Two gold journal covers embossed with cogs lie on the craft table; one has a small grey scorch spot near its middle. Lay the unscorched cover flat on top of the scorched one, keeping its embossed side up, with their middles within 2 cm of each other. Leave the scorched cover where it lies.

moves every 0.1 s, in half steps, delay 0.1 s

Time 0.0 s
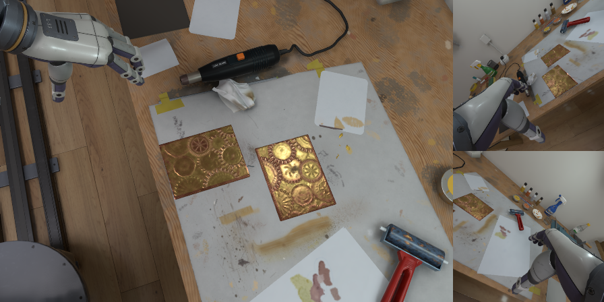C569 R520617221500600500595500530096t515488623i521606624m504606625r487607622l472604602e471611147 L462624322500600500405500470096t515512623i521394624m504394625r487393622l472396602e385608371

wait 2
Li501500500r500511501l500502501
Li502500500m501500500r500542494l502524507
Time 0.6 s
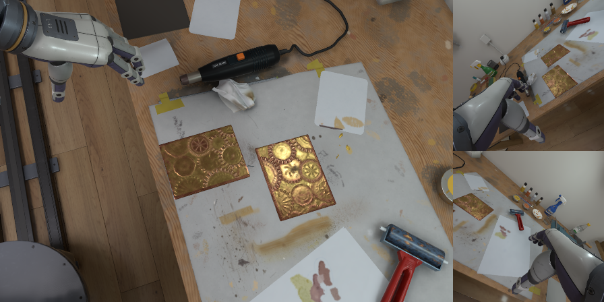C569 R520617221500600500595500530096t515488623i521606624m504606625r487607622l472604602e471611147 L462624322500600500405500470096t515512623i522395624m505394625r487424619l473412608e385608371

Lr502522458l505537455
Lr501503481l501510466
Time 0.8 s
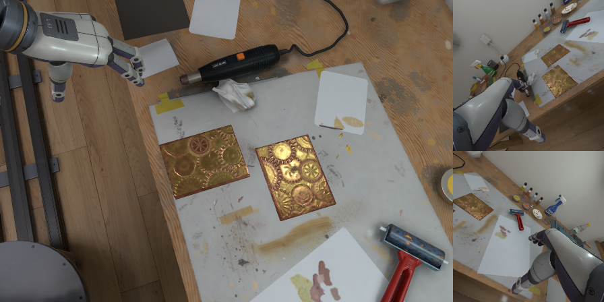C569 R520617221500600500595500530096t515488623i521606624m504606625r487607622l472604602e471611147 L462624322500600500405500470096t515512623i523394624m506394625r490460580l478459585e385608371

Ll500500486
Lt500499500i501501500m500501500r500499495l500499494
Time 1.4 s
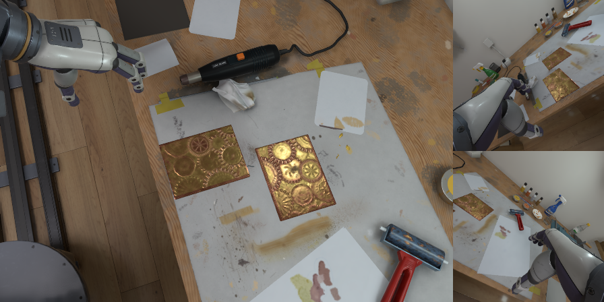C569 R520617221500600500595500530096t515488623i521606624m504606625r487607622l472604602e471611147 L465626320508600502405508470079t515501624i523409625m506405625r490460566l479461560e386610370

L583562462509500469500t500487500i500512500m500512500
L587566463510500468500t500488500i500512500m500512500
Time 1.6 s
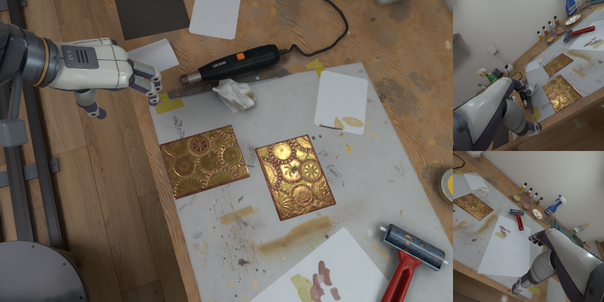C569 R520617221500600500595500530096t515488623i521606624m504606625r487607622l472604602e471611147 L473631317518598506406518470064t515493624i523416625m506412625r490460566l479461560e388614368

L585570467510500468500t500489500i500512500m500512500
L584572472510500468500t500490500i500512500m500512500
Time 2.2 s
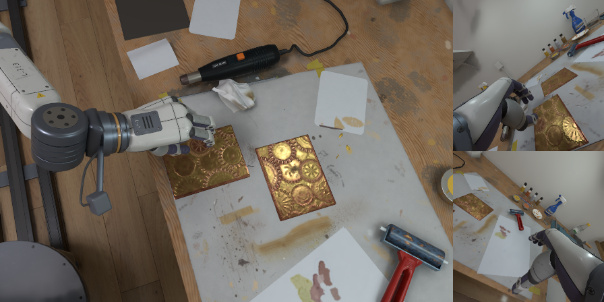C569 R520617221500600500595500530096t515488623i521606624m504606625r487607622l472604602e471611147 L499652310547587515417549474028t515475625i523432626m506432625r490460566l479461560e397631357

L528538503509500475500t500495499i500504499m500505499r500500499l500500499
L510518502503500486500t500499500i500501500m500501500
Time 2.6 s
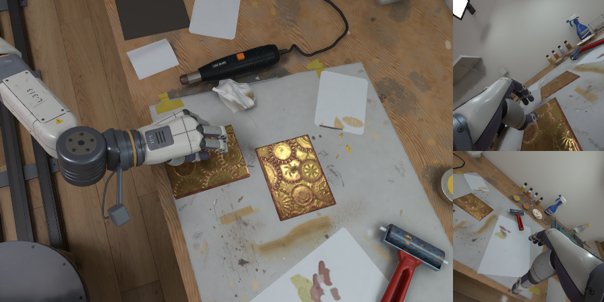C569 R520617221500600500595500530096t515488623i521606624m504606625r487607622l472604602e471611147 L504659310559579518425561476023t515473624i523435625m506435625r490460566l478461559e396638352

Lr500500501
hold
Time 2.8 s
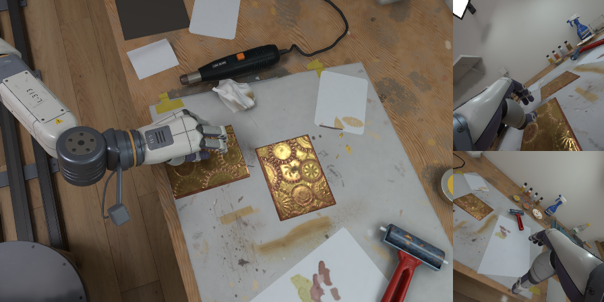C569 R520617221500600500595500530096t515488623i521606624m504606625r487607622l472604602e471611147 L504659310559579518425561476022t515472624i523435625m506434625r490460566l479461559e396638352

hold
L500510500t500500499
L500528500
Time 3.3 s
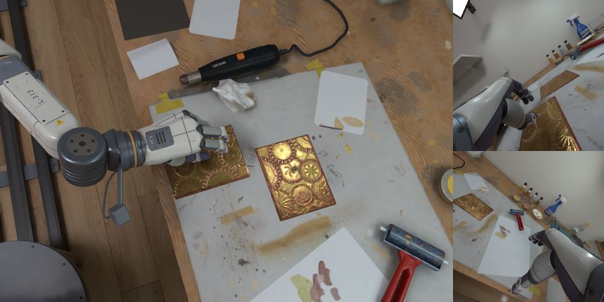C569 R520617221500600500595500530096t515488623i521606624m504606625r487607622l472604602e471611147 L504661310559579518425561476024t515472624i523434625m507433625r490460566l479461559e395639352

L501520499
L500512500500500500500
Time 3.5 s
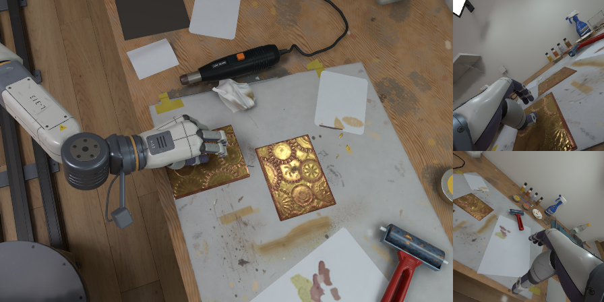C569 R520617221500600500595500530096t515488623i521606624m504606625r487607622l472604602e471611147 L504664310558579519425561476022t515471624i523434625m507433625r490460566l479461559e395641351

Lt499504501
Lt499506502
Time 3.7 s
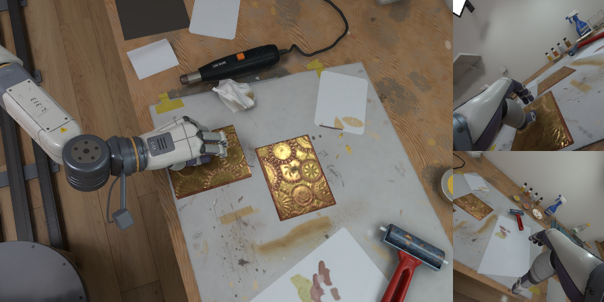C569 R519617221500600500595500530096t515488623i521606624m504606625r487607622l472604602e471611147 L504665310558579519425562476020t515468623i523434625m507433625r490460566l479461559e395641351

L501506501500500500500t499507502
Lt500508502
Lt500509502
L497506500t500510502
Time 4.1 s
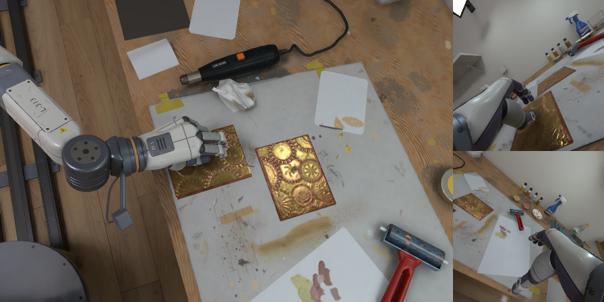C569 R519617221500600500595500530096t515488623i521606624m504606625r487607622l472604602e471611147 L504665310559579519425562476019t515468623i523434625m507433625r490460566l479461559e395641351

L486502497t499511502
L469500491t499512502e486498508
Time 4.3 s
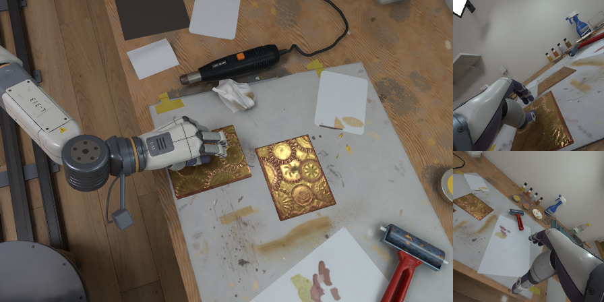C569 R520617221500600500595500530096t515488623i521606624m504606625r487607622l472604602e471611147 L504665310559579519425562476020t515469624i523434625m507433625r490460566l479461559e395641351

L451502484t499512502e476500512
L442504481
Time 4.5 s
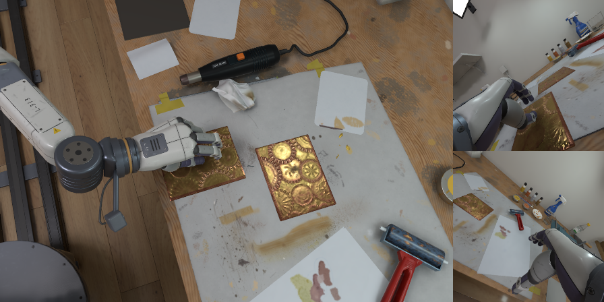C569 R520617221500600500595500530096t515488623i521606624m504606625r487607622l472604602e471611147 L501664309559578519425562476023t515472624i523434625m507433625r490460566l479461559e393641351

L448506484
L461504488500500500500t500509501
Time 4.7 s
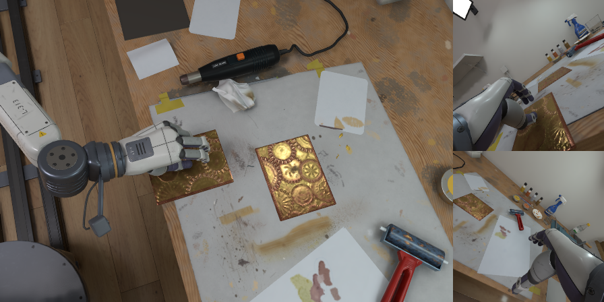C569 R519617221500600500595500530096t515488623i521606624m504606625r487607622l472604602e471611147 L495664307559578519425562476024t515473624i523434625m507433625r490460566l479461559e391641352

L472496491501500499500t500509501
L475484491503500492500
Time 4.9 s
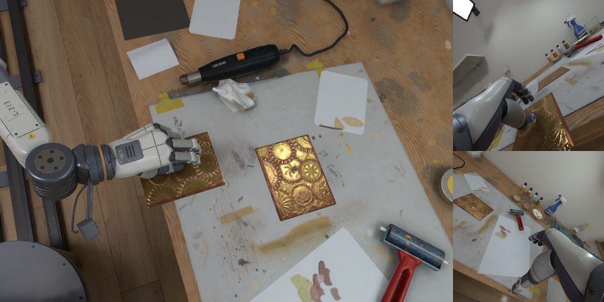C569 R520617221500600500595500530096t515488623i521606624m504606625r487607622l472604602e471611147 L492664306559578519426562476025t515474625i523434625m507433625r490460566l479461559e389642353

L466478488507500479500
L451478484512500466500t500501500e462516501
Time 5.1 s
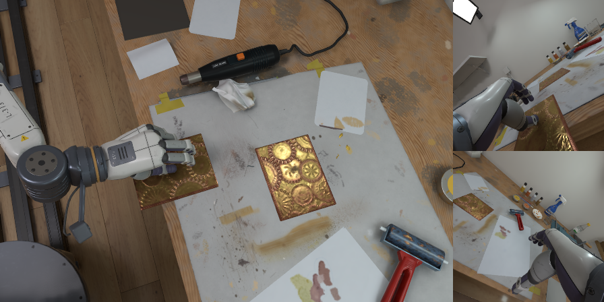C569 R520617221500600500595500530096t515488623i521606624m504606625r487607622l472604602e471611147 L489662305562576520428565477031t515480625i523434625m507433625r490460566l479461559e387642353

L431484478513500459500t500494499e449520499
L417494475513500459500t500492499e443524496
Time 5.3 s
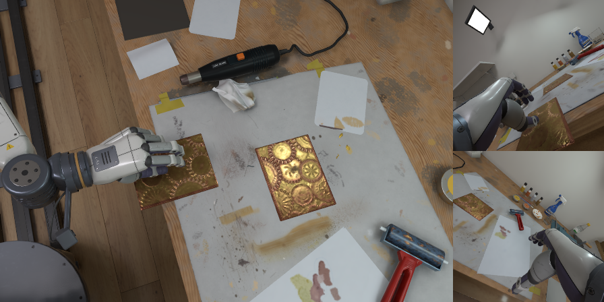C569 R520617221500600500595500530096t515488623i521606624m504606625r487607622l472604602e471611147 L484659303571567523436575480032t515480625i523434625m507433625r490460566l479461559e384644353

L411506472513500459500e441528491
L417518472513500459500e449528485
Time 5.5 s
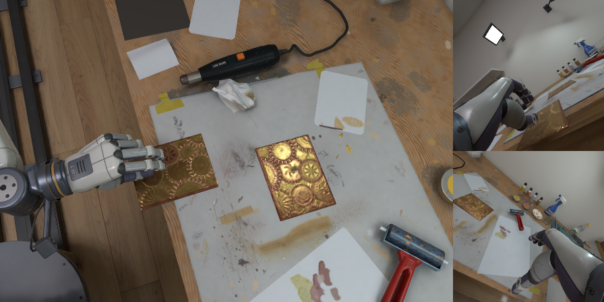C569 R520617221500600500595500530096t515488623i521606624m504606625r487607622l472604602e471611147 L476659301579555526447583483026t515475625i523434625m507433625r490460566l479461559e378646353

L434532478515500458500
L449542482513500456500
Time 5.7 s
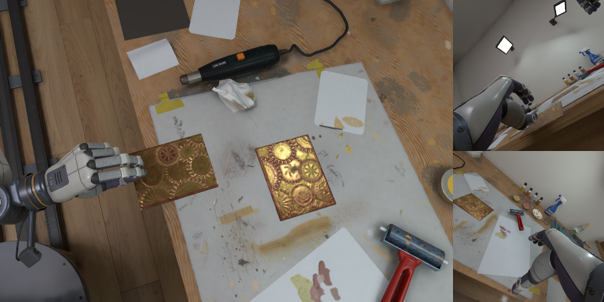C569 R520617221500600500595500530096t515488623i521606624m504606625r487607622l472604602e471611147 L469660298586543528459590487025t515473625i523434625m507433625r490460566l479461559e373649352

L468550490512500458500
L480550494513500459500
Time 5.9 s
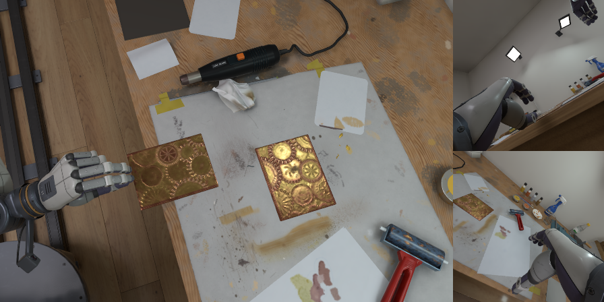C569 R520617221500600500595500530096t515488623i521606624m504606625r487607622l472604602e471611147 L464664297591528530473596491024t515473624i523434625m507433625r490460566l479461559e370652349

L493542498515500461500
L500532500513500465500
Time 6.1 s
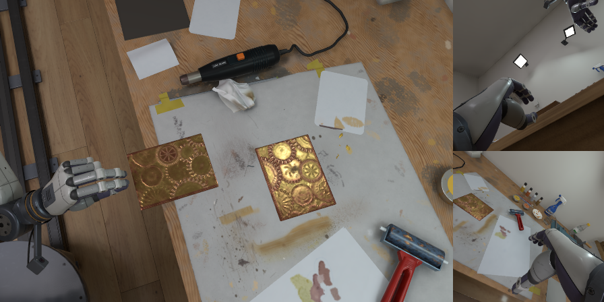C569 R520617221500600500595500530096t515488623i521606624m504606625r487607622l472604602e471611147 L463668297594514531487599496024t515473624i523434625m507433625r490460566l479461559e370655346

L503518500506502477500
hold
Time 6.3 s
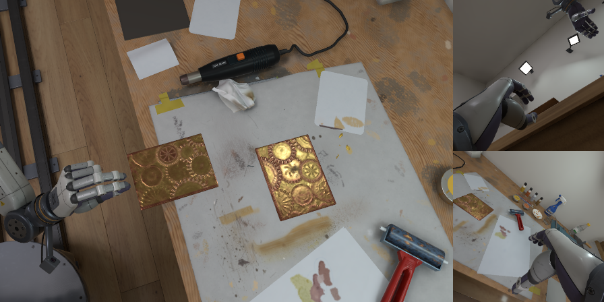C569 R520617221500600500595500530096t515488623i521606624m504606625r487607622l472604602e471611147 L463671297595502531498600500024t515473624i523434625m507433625r490460566l479461559e372657342

hold
L504500501501498501500t500499500m500501500
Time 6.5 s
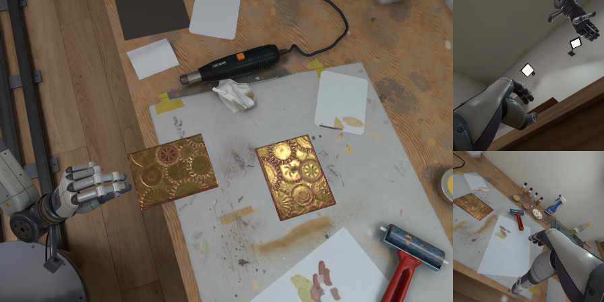C569 R520617221500600500595500530096t515488623i521606624m504606625r487607622l472604602e471611147 L463671296595500530501600500024t515473624i523434625m507433625r490460566l479461559e373658341

L518500507t500497499r500500499
L535500513t501491498i500503500m499504499r500500498l500500499
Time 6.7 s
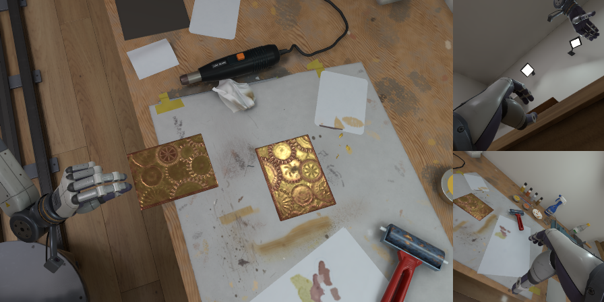C569 R520617221500600500595500530096t515488623i521606624m504606625r487607622l472604602e471611147 L463671297595500531500600500024t515473624i523434625m507434625r490460566l479461559e373658341

L541500516t500496500i500504500m500504500r500500499l500500501
L534500512m500504501r500500501l500500501
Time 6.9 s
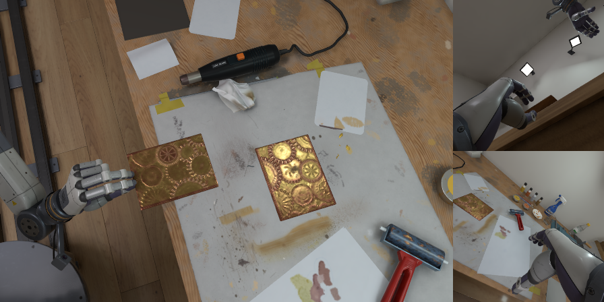C569 R520617221500600500595500530096t515488623i521606624m504606625r487607622l472604602e471611147 L467671298595500531500600501017t515468623i523436625m506436625r490460565l479461559e375658341

L520498506t500499500m500501500r500500501
Lt501489497i499505499m499505498r500499498l500500498
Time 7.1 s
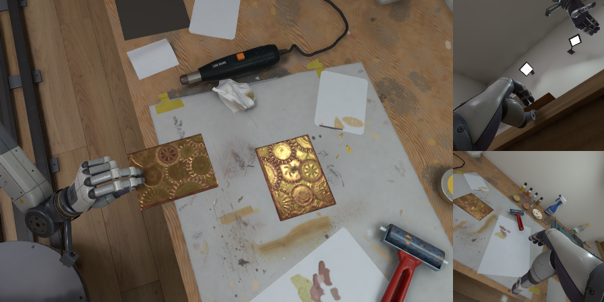C569 R520617221500600500595500530096t515488623i521606624m504606625r487607622l472604602e471611147 L470671299595500531500600501015t515468624i523438625m507438625r490460566l479461560e376658341

Lt500498499i500501500m500502499r500500499l500500499
Lt500495498i500502499m500504499r500500498l500500498
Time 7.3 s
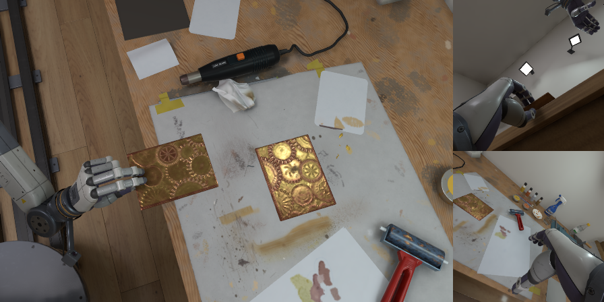C569 R520617221500600500595500530096t515488623i521606624m504606625r487607622l472604602e471611147 L471671299595500531500600501007t516462623i523440625m506440624r490459565l479461559e377658340

Lt499502502i501502501m500502502r500500502l500500501
Lm500502501
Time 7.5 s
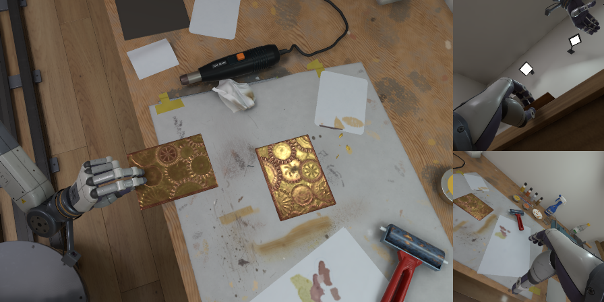C569 R520617221500600500595500530096t515488623i521606624m504606625r487607622l472604602e471611147 L471671299595500531500600500006t516462622i523441624m506442624r490460564l479461558e377658340

Li500503501m500503501
Lt500497501i500505500m500505500
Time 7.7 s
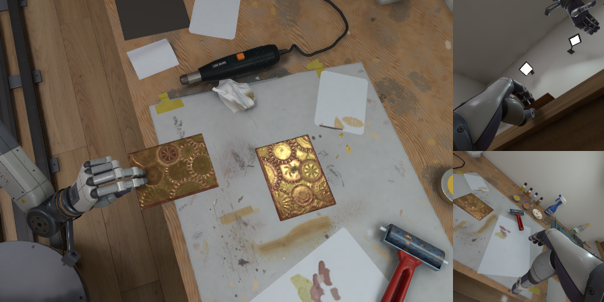C569 R520617221500600500595500530096t515488623i521606624m504606625r487607622l472604602e471611147 L471671299595500531500600501006t515464624i524442626m506443625r490460566l478461559e377658340

Lt500495500i500506500m500505500
Lt500495500i500506500m500505500
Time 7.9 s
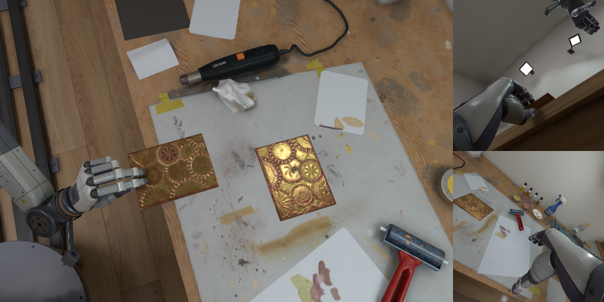C569 R520617221500600500595500530096t515488623i521606624m504606625r487607622l472604602e471611147 L471671299595500531500600501002t515463625i524445626m506446626r490459566l478461559e377658340

Lt500495498i499502499m500502499r500500499
Lt501486495i498505497m500506496r500500497l501500498
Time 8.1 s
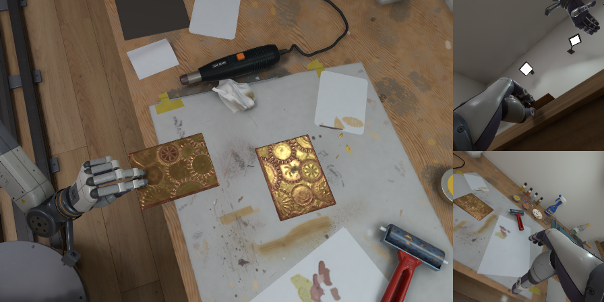C569 R520617221500600500595500530096t515488623i521606624m504606625r487607622l472604602e471611147 L471671299595500531500600501000t515462625i524447626m506447626r490459566l478461559e377658340

Lt502479491i497508495m499509494
Lt503479491i498510496r500500497l501500497
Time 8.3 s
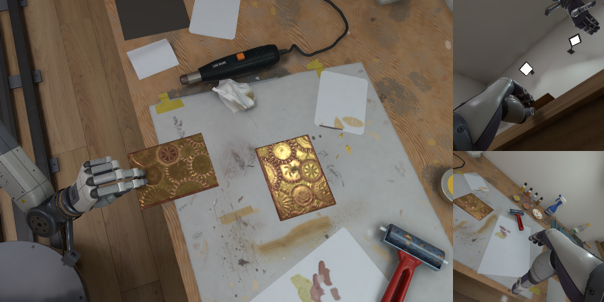C569 R520617221500600500595500530096t515488623i521606624m504606625r487607622l472604602e471611147 L471671299595500531500600501000t515461624i523447625m507447625r490459565l479461558e377658340

L500492500t503479491i498510496m499510495r500500497e504492507
L500484500r500500497l501500497
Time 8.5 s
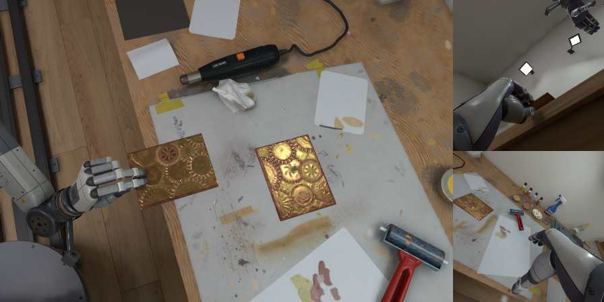C569 R520617221500600500595500530096t515488623i521606624m504606625r487607622l472604602e471611147 L471671299595500531500600501000t515460624i524447625m506447625r490460563l479461557e377658340

L500472500r500500497
L500466500r500500497l500500498
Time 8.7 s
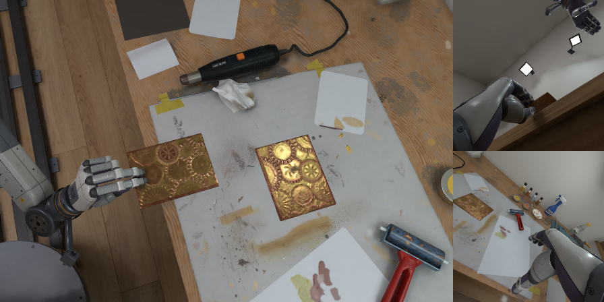C569 R520617221500600500595500530096t515488623i521606624m504606625r487607622l472604602e471611147 L471669299595500531500600501000t515460624i524447625m507447625r490460561l479461555e377657341

L501466501l500500498
L501472501m498511494r500499497l500499498
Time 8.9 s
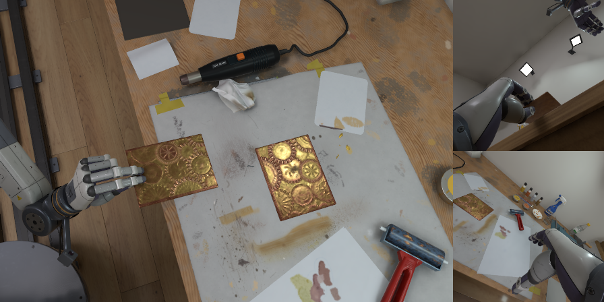C569 R520617221500600500595500530096t515488623i521606624m504606625r487607622l472604602e471611147 L471665299595500531500600501000t515460624i523447625m507447625r491460559l479461554e377656343

L500484500
hold
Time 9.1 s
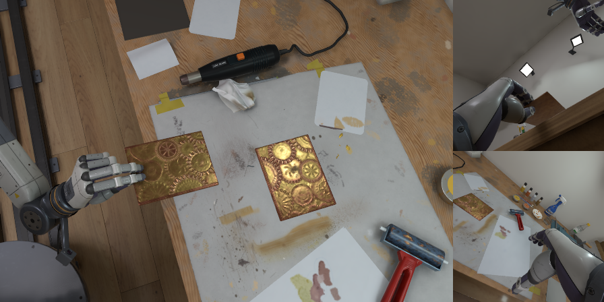C569 R520617221500600500595500530096t515488623i521606624m504606625r487607622l472604602e471611147 L471663299595500531500600500000t515460624i523447625m506447625r491459558l479460552e377655344

Lr499499499l500499499
L500500500
hold
L516490499499502504500r500499499l500499499
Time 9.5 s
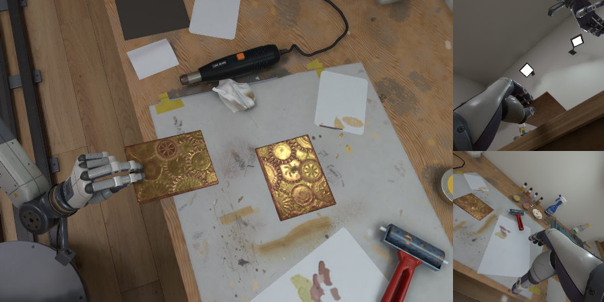C569 R520617221500600500595500530096t515488623i521606624m504606625r487607622l472604602e471611147 L471662299595500531500600500000t515460624i523447625m505447625r490458557l479459551e377655344

L540476498497502511500
L568460498494500517500
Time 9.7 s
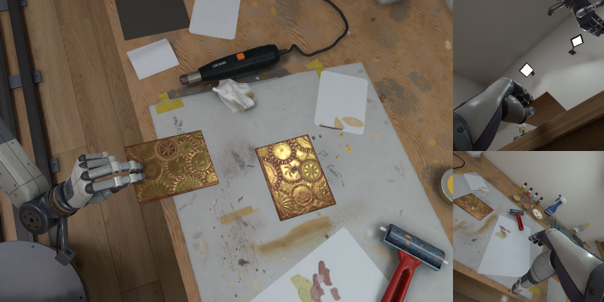C569 R520617221500600500595500530096t515488623i521606624m504606625r487607622l472604602e471611147 L472662299595501530499600500000t515460624i523447625m505447625r490458556l478459551e377655344

L586452497491500522500
L598450497491500525500e552484499
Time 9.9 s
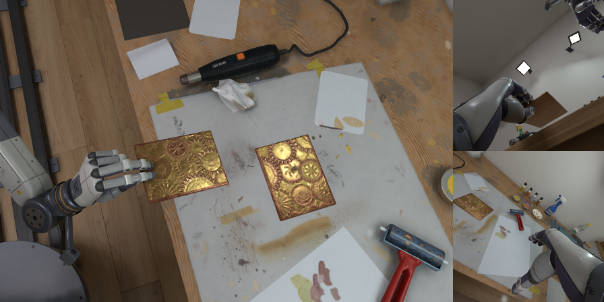C569 R520617221500600500595500530096t515488623i521606624m504606625r487607622l472604602e471611147 L478659299595507530494600499000t515460624i523447625m505447625r490458556l478458551e379654345

L603452497491500528500e561482497
L608456499491500528500e567480491
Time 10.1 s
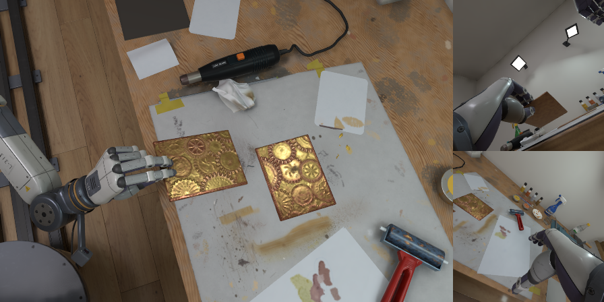C569 R520617221500600500595500530096t515488623i521606624m504606625r487607622l472604602e471611147 L487654299594516530485599495000t515460624i523447625m505447625r490458556l478458551e384653344

L610462499491502528500t502480492r500499500e570480486
L613468499491502528500e572478480
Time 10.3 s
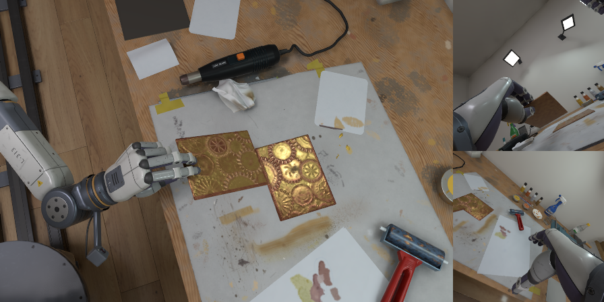C569 R520617221500600500595500530096t515488623i521606624m504606625r487607622l472604602e471611147 L498650299592525529476597492000t515460624i523447625m505447625r490458556l478458551e391651343

L616472499491500528500e578474474
L612480500491500528500e578470472
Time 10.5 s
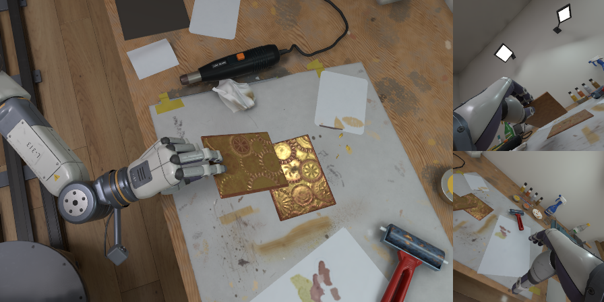C569 R520617221500600500595500530096t515488623i521606624m504606625r487607622l472604602e471611147 L508647299590535528467594490000t515460624i523447625m505447625r490457556l478458551e398649342

L607486502492500527500e575466469
L596494502493500521500e566470467
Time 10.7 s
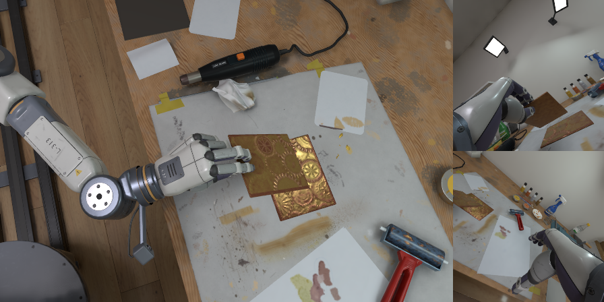C569 R520617221500600500595500530096t515488623i521606624m504606625r487607622l472604602e471611147 L519645298586544527458590487000t514460624i523447625m505447625r490457556l478458551e406646339

L582504499496500513500
L558516500
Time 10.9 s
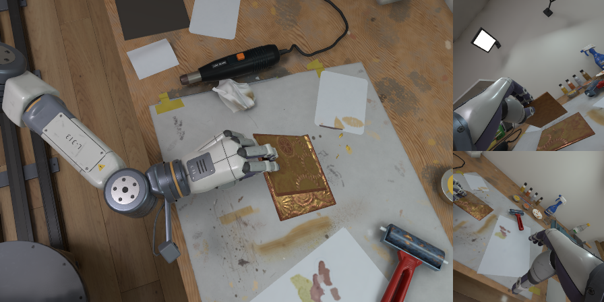C569 R520617221500600500595500530096t515488623i521606624m504606625r487607622l472604602e471611147 L529645299582551526451586485000t514460624i523447625m505447625r490457556l478458551e412643335

L528526500
L504528499500500503500t501490496i499505498m500506497
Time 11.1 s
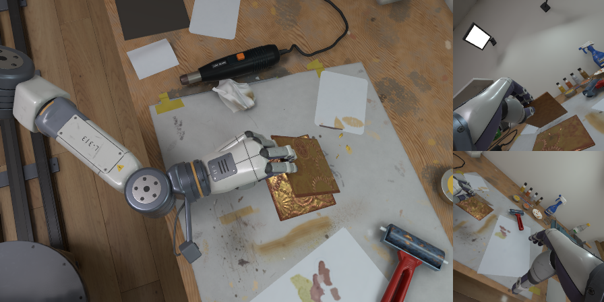C569 R520617221500600500595500530096t515488623i521606624m504606625r487607622l472604602e471611147 L536646298581553525449585484000t514460624i523447625m505447625r490457556l478458551e417641332

L490522498498500507500t499500500i500501500m500501500
L485520495496500513500t500502500i500498500m500498500
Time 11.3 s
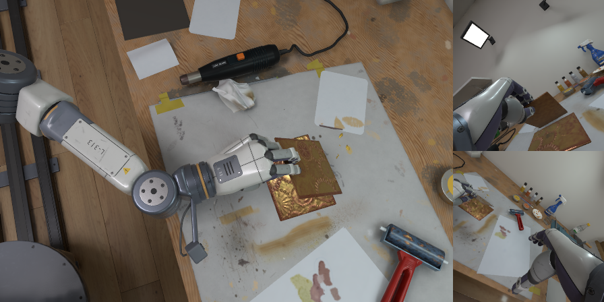C569 R520617221500600500595500530096t515488623i521606624m504606625r487607622l472604602e471611147 L536649298581553525449585484000t514460624i523447625m505447625r490457556l478458551e417642331

L482526495494500517500t500503500i500496500m500496500
L485532495494500520500t500500499i500498500m500499500
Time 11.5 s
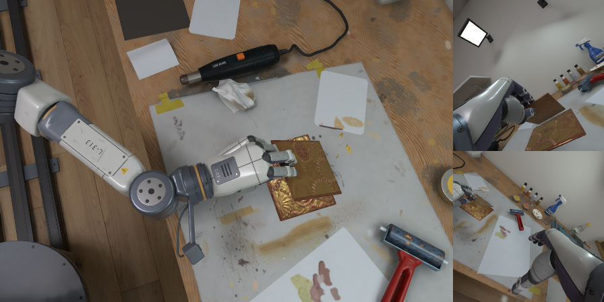C569 R520617221500600500595500530096t515488623i521606624m504606625r487607622l472604602e471611147 L535651298579557524446582483001t514462625i524446626m505446626r490457556l478458551e416643331

L489532497493500521500t500502500i500497500m500497500
L493532498494500523500t500510500i500489500m500489500r500501502l500501501e504492504
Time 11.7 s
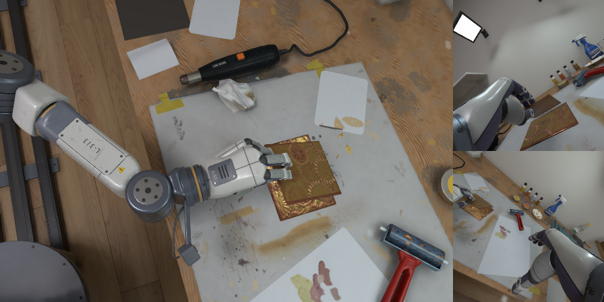C569 R520617221500600500595500530096t515488623i521606624m504606625r487607622l472604602e471611147 L533654297575562523441578482004t514463624i524444625m505444625r490457556l478458551e415643332

L496530499494500523500t501510500r500500504l500502505e507490504
L499528499494500523500t501509500i500491500m501491500r500501505l500501504e508488503
